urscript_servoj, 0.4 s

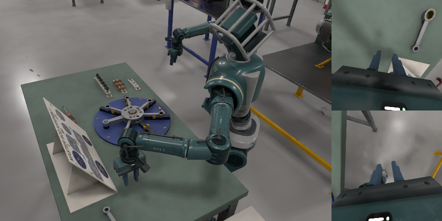R joints 116 61 -118 108 -92 80 55, 469 -332 118, 16 -13 -98, -19 -98 10, 28. L joints 89 104 -87 91 89 -92 -49, 277 626 100, -2 2 -100, 58 81 0, 32. Torso joints 403. Base. Camera -67 1221 955, 27 -75 -60, -93 -37 4
servoj([2.0271, 1.0663, -2.0658, 1.8776, -1.6007, 1.3915, 0.9568]) # right
rq_move(191) # right
servoj([1.5495, 1.8167, -1.5261, 1.5873, 1.5515, -1.6115, -0.8511]) # left
rq_move(182) # left
set_torso([0.403])
set_base([0.000, 0.000, 0.0000])

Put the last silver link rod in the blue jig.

servoj([2.0261, 1.0663, -2.0665, 1.8779, -1.6019, 1.3904, 0.9574]) # right
servoj([1.5113, 1.6670, -1.5226, 1.0272, 1.5717, -1.5633, -1.2110]) # left
set_base([0.000, 0.000, 0.0002])
